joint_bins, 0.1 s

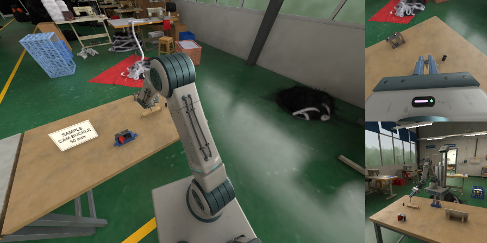R joints -12 33 7 107 -110 30 -51, 707 101 135, 79 -20 -58, -25 -97 0, 12. Torso joints 456. Base. Camera -2 125 665, 63 -21 -75, -32 -95 0

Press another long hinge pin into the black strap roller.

123 123 131 133 132 132 127 0 128 128 128 128
